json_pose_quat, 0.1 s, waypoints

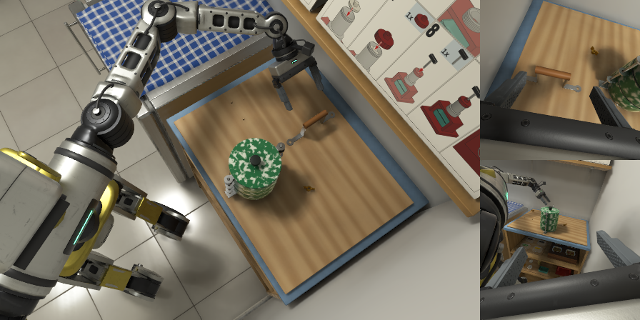R 180 -270 313, 41 90 -14, 87 -33 37, 110. L 427 548 148, 63 -41 -66, -54 -84 0, 100. Base. Camera 451 22 1055, -12 30 -95, 93 38 0
{"right": {"position": [0.180, -0.270, 0.313], "rotation": [0.243, -0.545, -0.524, -0.607], "gripper": 0.110}, "left": {"position": [0.427, 0.548, 0.148], "rotation": [0.117, 0.873, -0.257, 0.398], "gripper": 0.100}, "base": [0.000, 0.000, 0.000]}

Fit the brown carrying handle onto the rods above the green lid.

{"right": {"position": [0.179, -0.270, 0.314]}, "left": {"position": [0.430, 0.563, 0.141], "rotation": [0.115, 0.872, -0.258, 0.399]}}
